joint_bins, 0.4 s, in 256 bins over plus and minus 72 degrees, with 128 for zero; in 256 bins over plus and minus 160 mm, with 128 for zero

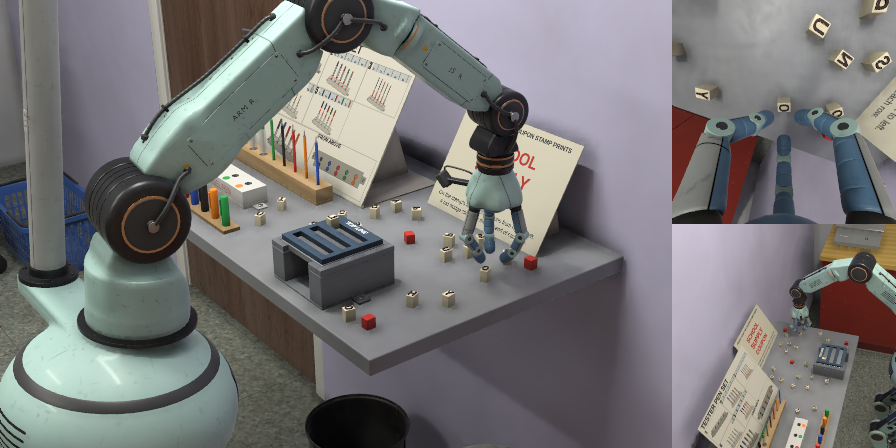R joints 7 40 83 2 50 -3, 562 -71 56, -1 1 -100, 100 -9 -1, 29, tips 0 -22 146, 20 11 147, -19 11 146. Torso joints 290. Base. Camera -531 -1244 868, 50 75 -43, 82 -57 -4

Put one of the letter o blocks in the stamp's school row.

128 130 128 128 127 126 51 128 128 128 128 128 128 128 128 128 128 128 128 128
